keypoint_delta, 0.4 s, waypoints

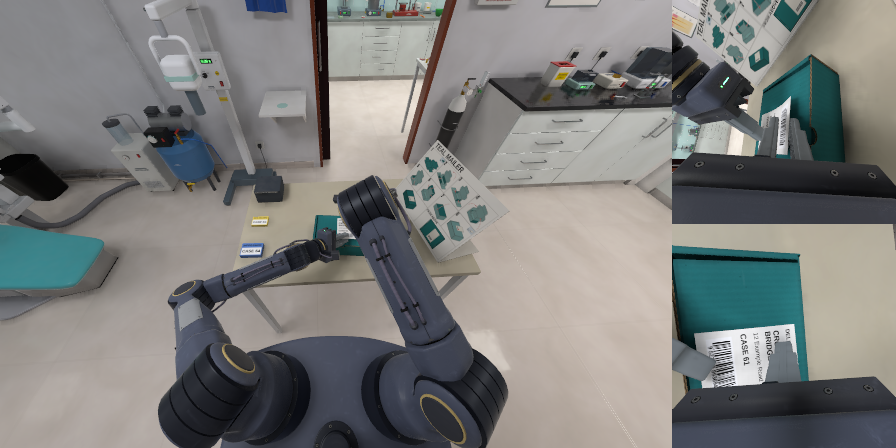R 40 703 575, -32 91 28, 5 -28 96, 0. L 33 695 484, 68 41 61, -2 84 -54, 13. Base. Head 0 52. Camera 791, 0 78 62, 100 0 0

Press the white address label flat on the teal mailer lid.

R500503500501502495501500504 L485481460499500500499500500 B500500500 E500500
